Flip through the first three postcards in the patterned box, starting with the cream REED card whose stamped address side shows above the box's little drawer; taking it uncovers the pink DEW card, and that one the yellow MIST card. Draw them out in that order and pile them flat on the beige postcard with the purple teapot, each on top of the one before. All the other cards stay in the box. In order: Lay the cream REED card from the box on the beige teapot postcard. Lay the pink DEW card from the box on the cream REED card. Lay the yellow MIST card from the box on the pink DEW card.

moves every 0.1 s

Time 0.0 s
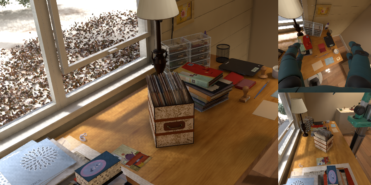C529 R619560584485569571586473544126t518426647i518574647m482574647r482426647e682521487

Rt500501500i500499500m500499500r500501500
R493506498500495498500t500512500i500488500m500488500r500512500
R483515495501488495500
R476521493502484494500t500510499i500489499m500489499r500511499
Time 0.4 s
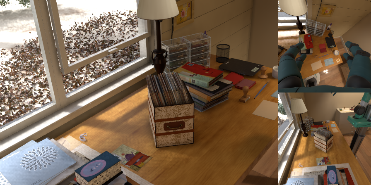C529 R615564583481569570579469553109t518437647i518562647m482562647r482438647e682521487

R474523493502483493500t500507499i500490499m500490499r500510499
R475523493502482493500t500506500i500489500m500489500r500511500
R474523493502482493500t500506500i500488500m500488500r500512500
R474524491501482493500t500506500i500488500m500488500r500512500
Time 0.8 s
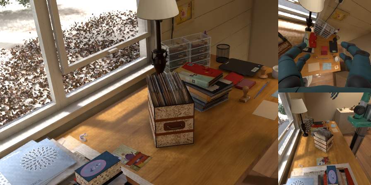C529 R603574579470569566559459569089t518445647i518550647m482550647r482450647e681520490

R473525491501482493500t500507500i500488500m500488500r500512500
R472526490502482494500t500508500i500488500m500488500r500512500
R471528489502482494500t500509500i500488500m500488500r500512500
R472526489501482493500t500509500i500488500m500488500r500512500
